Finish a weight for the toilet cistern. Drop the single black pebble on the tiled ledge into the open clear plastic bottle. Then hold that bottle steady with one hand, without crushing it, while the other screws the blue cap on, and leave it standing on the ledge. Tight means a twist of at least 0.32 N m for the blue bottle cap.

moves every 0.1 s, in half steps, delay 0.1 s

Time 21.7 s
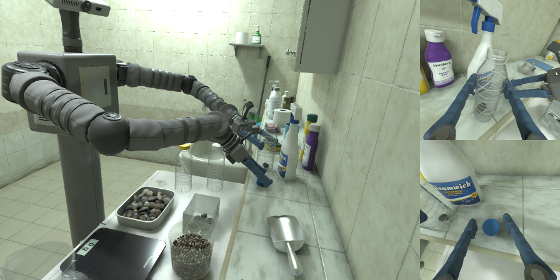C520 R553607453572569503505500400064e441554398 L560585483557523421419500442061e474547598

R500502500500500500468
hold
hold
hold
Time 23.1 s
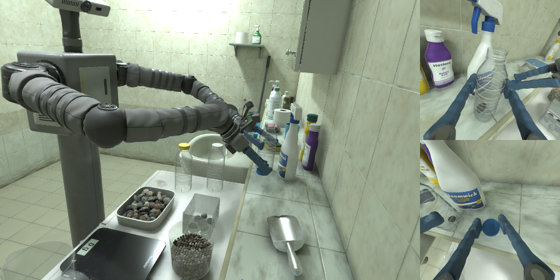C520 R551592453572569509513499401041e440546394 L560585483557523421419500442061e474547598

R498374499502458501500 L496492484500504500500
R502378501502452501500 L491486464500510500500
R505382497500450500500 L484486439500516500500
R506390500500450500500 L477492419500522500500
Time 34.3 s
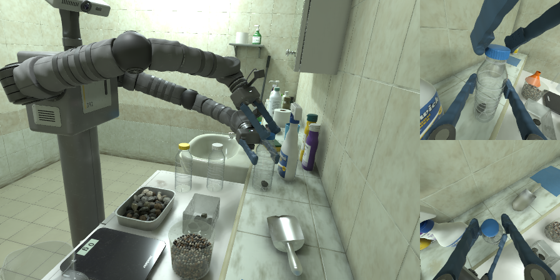C520 R550563444556569454437500423055e450508421 L549585444523522405403500476061e478561567

R504500507500418500500
R504500509500410500500
R501498511502406501500
R499498510502404501500
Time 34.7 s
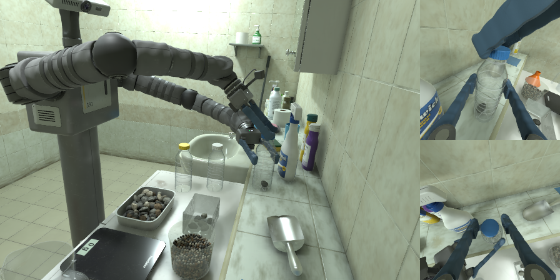C520 R551564445569570479472499404055e444510404 L549585444523522405403500476061e478561567

R499498510502404499500
R498496508502406499500
R500494508503410497500
R500494506503420497500
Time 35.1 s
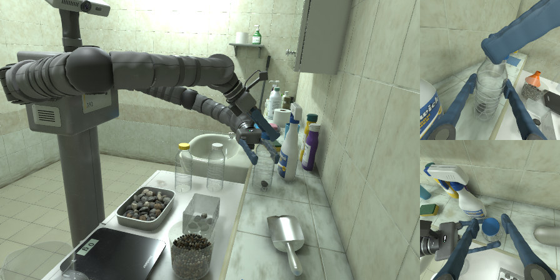C520 R550564447567571521529500404055e436520388 L549585444523522405403500476061e478561567

R500496506504434495477
R499496504503458497500
hold
hold
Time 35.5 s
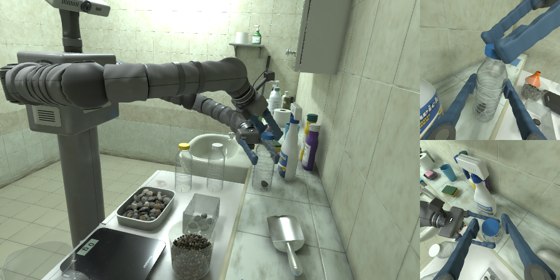C520 R550563448558569543559500419054e436525387 L549585444523522405403500476061e478561567

hold
hold
hold
hold
R501502498498512499500
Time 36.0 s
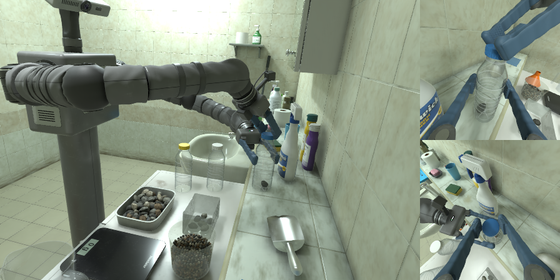C520 R550563448557569544561500421041e436525387 L549585444523522405403500476061e478561567

R501502496498528499500
R502502494500546500500
R502502492500560500500
R502502492500568500500
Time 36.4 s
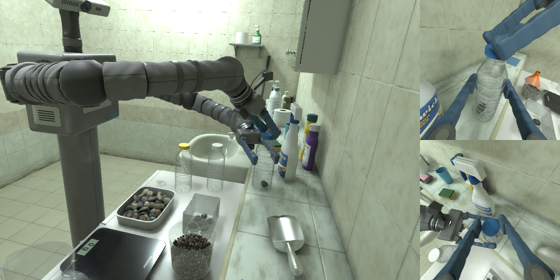C520 R551563447565569531543500410041e435522387 L549585443523522405403500477061e478561567

R502502492500572500500e515444535
R502502492500574500500
R502502492500574500500
R501502490500574500500
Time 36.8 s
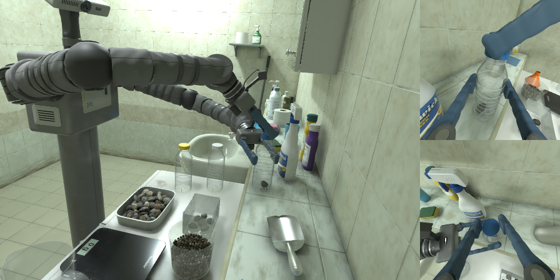C520 R551563446572569503505500400041e438513393 L549585444523522405403500477061e478561567

R501502490500574500500
R500502492500566500500
R498502493500556500500
R498502493498540499500
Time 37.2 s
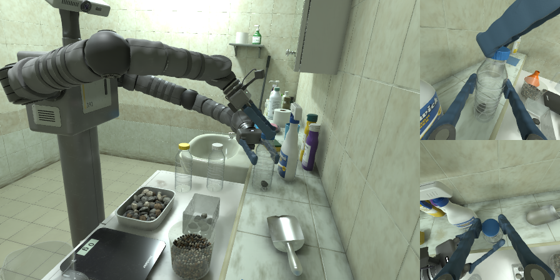C520 R551563445569570479470500405041e443508405 L549585443522522405402500478061e478561567

hold
R501502496498512499500
hold
R501502496
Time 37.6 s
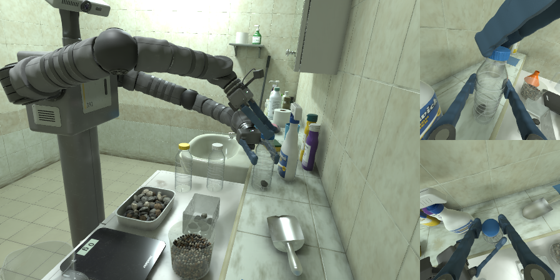C520 R551563445567569473461501408041e445507408 L549585443522522405402500478061e478561566

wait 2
R501502496498506501500
R501502496498510501500
R501502496498516501500
R499502496498520501500
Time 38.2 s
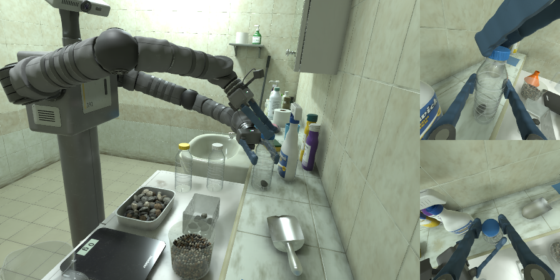C520 R551563445566569471459501409041e445507409 L549585443522522405402500478061e478561566

R499502496498520501500
R499504496498518499500
hold
hold
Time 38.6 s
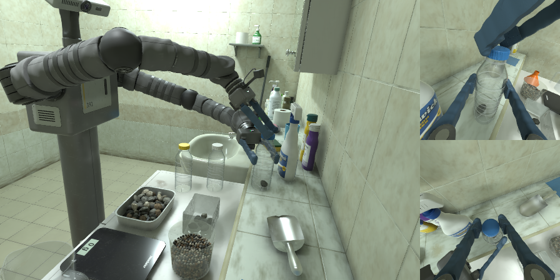C520 R550563445564569466452501412041e447507413 L548585443521522405402500478062e478561567

R501504496499506502500
hold
R501504498
hold
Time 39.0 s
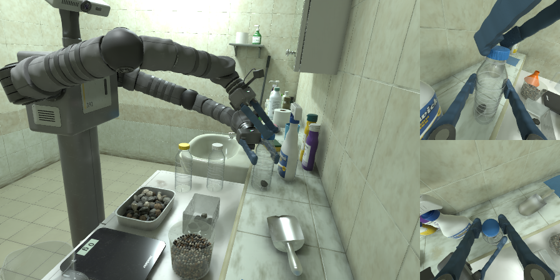C520 R551563445563569465450501413041e447507413 L549585443522522405402500478062e478561566

R499504498498504501529
hold
hold
hold
hold
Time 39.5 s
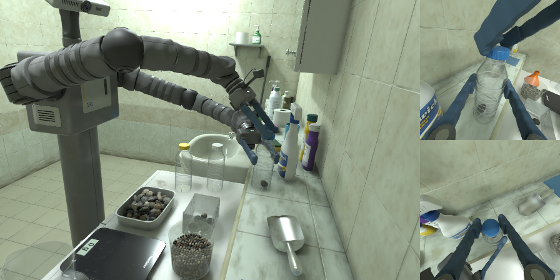C520 R550563444563569464450501413043e447507414 L549585443522522405402500478062e478561567

hold
hold
hold
hold
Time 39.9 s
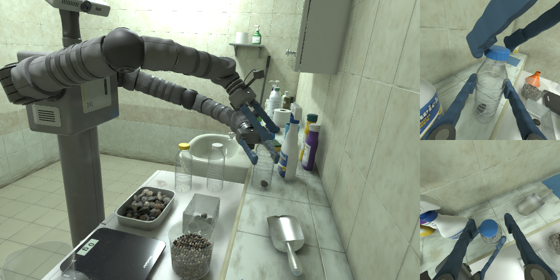C520 R550564444562569463449500414070e447507414 L549585444523522405403500476061e478561567

L501502498500500500534
hold
hold
hold
hold
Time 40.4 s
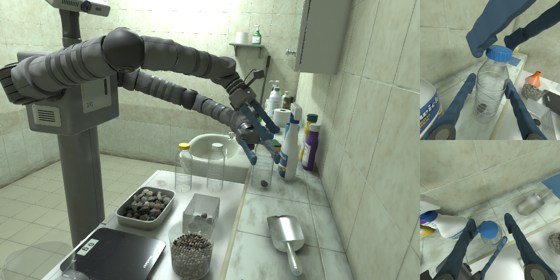C520 R550564444562569463449500414070e447507415 L549585443523522405403500476093e478561567

hold
R495490505 L497498512
R485472508 L494498529
R469446514500498500500 L486494556
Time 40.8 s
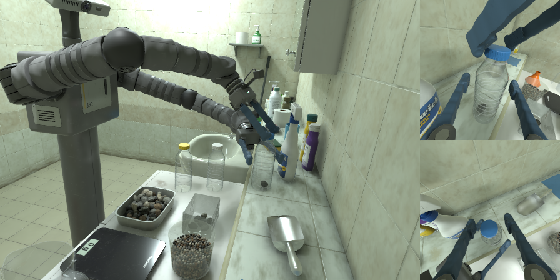C520 R550562445562569463449500414070e447506415 L548585445523522405403500476096e478561569

R450424517500494500500 L479492583
R432410514500488500500 L475486603502502501500
R417406508500484500500 L473482613508502502500
R418416502499482502500 L473478605510502503500
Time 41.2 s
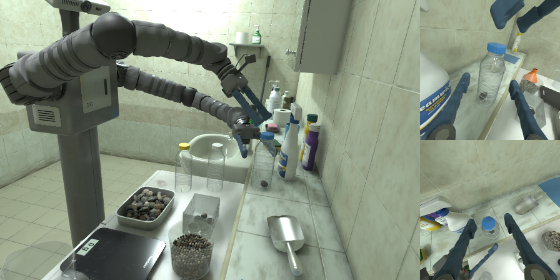C520 R540549447564569466454500411070e441496409 L545583460523524406403500476096e476559585

R430432499499484502500 L476480585512502503500
R451454499499488502500 L483486560
R471476498
hold
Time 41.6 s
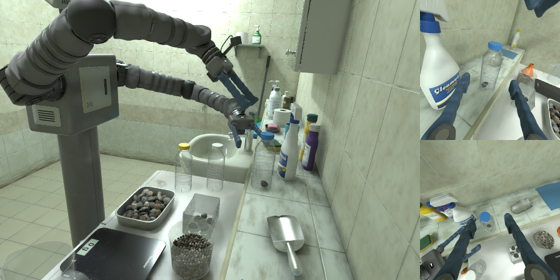C520 R531540447566569471460500408070e435491403 L542581470523528407403500477096e475554594

L499498504502500501500
hold
hold
hold
